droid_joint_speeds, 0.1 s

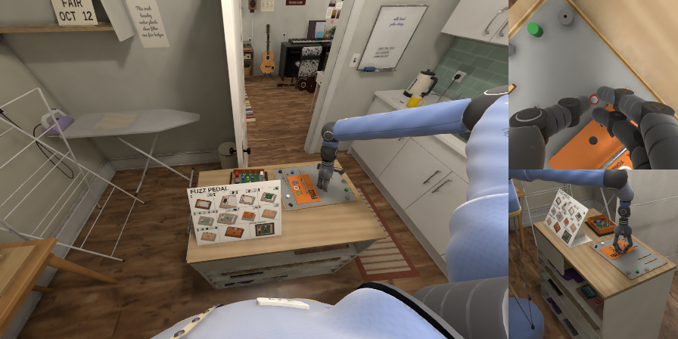R joints 95 52 -126 97 -69 -6 0, 686 -502 80, -9 -19 -98, -70 71 -7, 3, tips 0 -14 176, 15 13 178, -15 9 178. Torso joints 869. Base. Camera 136 -19 865, 68 -9 -73, -13 -99 0

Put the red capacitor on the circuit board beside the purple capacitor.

[0.00, -0.24, -0.01, 0.15, 0.20, -0.17, -0.16, 1.00, 0.000, 0.000, 0.000, 0.000, 0.000, 0.000, 0.000, 0.000, 0.000, 0.032, 0.000, 0.000, 0.00]
